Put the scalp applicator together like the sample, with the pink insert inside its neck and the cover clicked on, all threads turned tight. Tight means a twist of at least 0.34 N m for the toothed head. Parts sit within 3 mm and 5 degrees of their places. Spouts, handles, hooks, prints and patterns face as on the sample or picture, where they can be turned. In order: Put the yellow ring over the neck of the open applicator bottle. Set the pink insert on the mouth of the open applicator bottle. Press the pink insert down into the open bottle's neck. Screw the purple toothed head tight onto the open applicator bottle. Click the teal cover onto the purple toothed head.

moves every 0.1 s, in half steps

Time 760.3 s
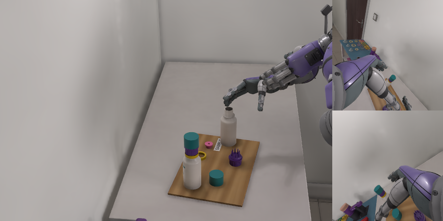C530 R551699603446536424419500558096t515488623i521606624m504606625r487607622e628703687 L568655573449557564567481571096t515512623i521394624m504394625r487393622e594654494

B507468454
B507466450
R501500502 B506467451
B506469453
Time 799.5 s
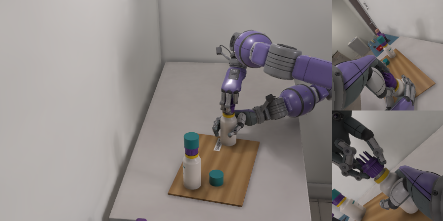C530 R539745630440524424421500562042t515517624i521574625m504574626r488574622e650736691 L544723636500600500536500593032t515479624i525432625m506431625r489457556e577661591

Rt500504500i500495500m500494500r500495500 L500506500500504500500t503479495i498511497m500509497
Rt500504500i501500500m500494500r500495500 L500506500500516500500t503477494m500510497
Rt500504500i500501500m500494500r500495500 L500506500502534500500
R500500500500494500500t500504500m500494500r500495500 L498506500502564498500
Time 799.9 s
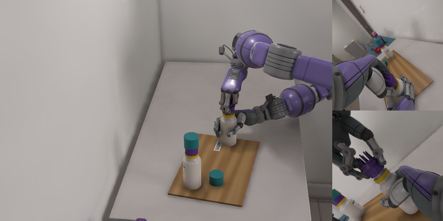C530 R539745630440524424421500562033t515521624i521572625m504567626r488568622e650736691 L544724636499600500547500588032t516479624i524432625m506432624r489457556e577660589

R502500498500488500500t499500500m500494500r500495500 L498506498500592498500e484470432
R502500498500486500500m500494500r500495500 L500504500500608500500
R502498500500486500500t500499500m500494500r500498500 L502502500500610500500e485474409
R502496498500486500500m500494500r500500499 L500500500500608500500
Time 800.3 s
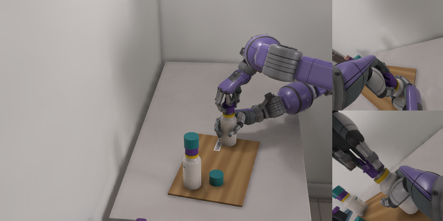C530 R540745630447524419416500554030t515521625i521572625m504559626r488564622e649733695 L544724637499600500593501537032t516479624i524432625m506432625r489457556e573654574

R502496498500484500500m500494500 L500500500502610498500e494486401
R502498500502484500500m500494500r500501500 L500498500502610498500
R502498500502486500500t500503500i500499500m500499500 L500496500500610500500
R502498500500486500500t501512498i500494499m500499498 L500496500500606500500t500478495i498512497e504512420
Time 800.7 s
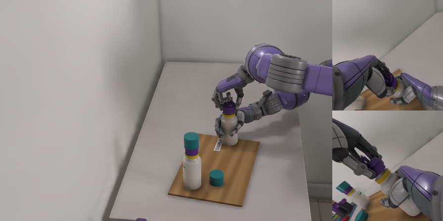C530 R541744629455524414411500546027t515520625i521572625m504553626r488565621e646728699 L544723637500600500596499470032t517478624i524431625m506431625r489457556e573653555

R502496500500486500500t501521495i500490498m500497497r500498499 L500496500502604500500e508500439
R500496502500488500500t502524493i500488497m500494497r500497499 L500494502502592500500
R500496502500490500500t501519495 L500494500502580502500
R500500502500490498500t501516496m500495498 L500498500502576500500
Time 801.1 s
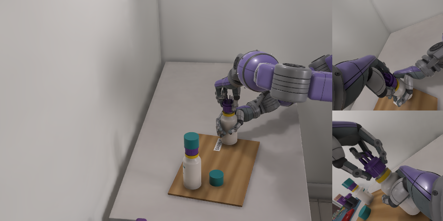C530 R542743629464524410407500537014t516530622i521565624m504552624r488562621e644723703 L544723637500600500548500412032t516478624i524431625m506431625r489457556e573655545

R500500502500488500500r500499500 L498498500500578500500e489574494
R501500504502488500500 L498498500500582500500e486594511
R501502504502488500500 L500500498500586498500
R500502502500488500500 L500500498498596500500
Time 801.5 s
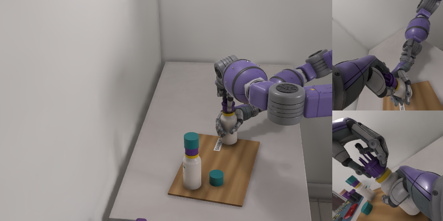C530 R542743628471524407404500529015t516529623i521565624m504552624r488561621e641719705 L544722637500600501492501400032t516478624i524431625m506431625r489457556e571671547

R502502502500486500500 L502500500498606502500
R503502504500486500500 L502500500498608502500
R503502504502486500500 L502500500498604500500e504498626
R503502504502486498500 L500500498496594501500
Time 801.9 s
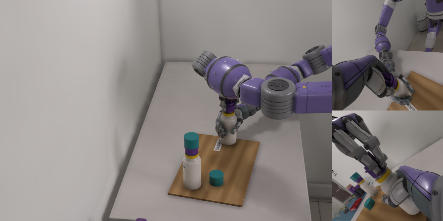C530 R543743628481524405402499520015t515529623i521565624m504552624r488561621e638715706 L545723637501600501425502433032t516478624i524431625m506431625r489457556e570676568

R502500502500488498500 L500498498498570502500
L500496498498536502500
R500502500t501516496i500494499r500498500 L499500496496510503500
Lt500478494
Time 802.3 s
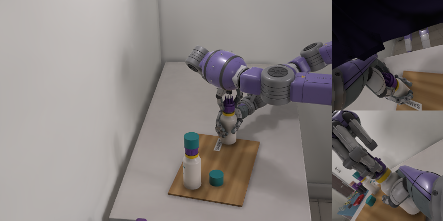C530 R543743628486524404401499515014t515529623i521565623m504552624r488561621e636713707 L545723637501600501408501460032t516478624i524431625m506431625r489457556e573675582

hold
L498498500498498502500t500488497i499507498m500506498
R500502502500498498500 L498498500498496502500t501499500i500501500m500501500
Rt502516496r500497499 L500500500498488502500t501501500i500499500m500499500
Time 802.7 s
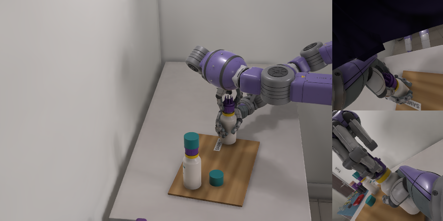C530 R543743629486524404401500514014t514529623i521565624m504552624r488561621e635712707 L545723637501600500409501459034t515480624i524431625m506431625r489457556e573675581

L500500500498474502500t501501500i500498500m500498500e489494457
R500500498500504500500 L498500500500454500500t501501500i500498500m500498500
R500498498500510500500 L498498498500426500500t501501500i500497500m500497500
R498500498500514500500 L500500498500404500500t501507500i500490500m500491500r500501503e491498377
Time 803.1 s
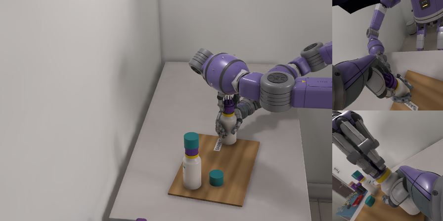C530 R543744629483524404401500517014t515529623i521565624m504552624r487560621e636713707 L544723637500600499427499432039t515482625i525428625m506428625r489457556e570675568

R498498498500514500500 L500498500502396500500t500508500i499488500m500491500r501502506
R498498500500514500500 L500498500502398500500t500505500i499492500r501503507e506474403
R498500502500514500500 L500500500502402500500i499498500r501502506
R498500500500514500500 L500498502502408502500t500499500i500501500r500501504e513440444
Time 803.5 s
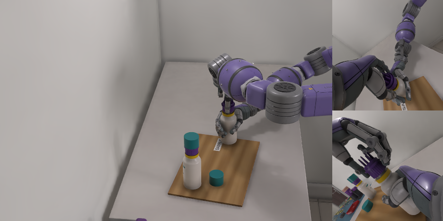C530 R542743629474525407404500527015t515529623i521565624m504552624r487560620e640717705 L544723637500600499490499400055t515488625i524418625m506419625r490460563e571670548

R498500498500514500500 L502500502502414500500
R500498500498512500500 L502498500502422500500
R498500502500512500500 L500500500502424500500r500500501e510438508
R498500500500512500500 L500500500502422500500
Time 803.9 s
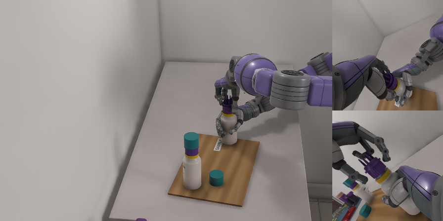C530 R541743629465524409407500536015t515529623i521565624m504552624r487560620e643722703 L544723637500600500547500412054t515488625i524419625m506419625r490460566e573657545

R498498500500512500500m501497499r501498499 L500500500502420500500
R498500500500512500500 L500500500500414500500e499478545
R498500500500514500500 L500500500500404498500
R498500500500516500500 L500500500500396500500e500482578
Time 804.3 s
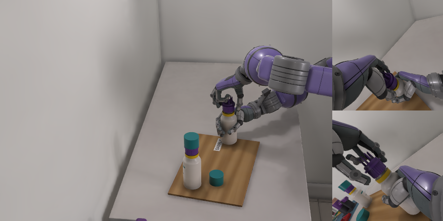C530 R541743629457524413410500544015t515529623i521565624m505552624r488560620e646727700 L544723637500600500590500456054t515488625i524419625m506419625r490460566e573651554

R498500502500516500500 L500500500500394500500
R498500500500516500500 L500498500500394500500e506496597
R498500502500516500500 L502500500500394498500
R498498500500516500500 L502500500498396498500
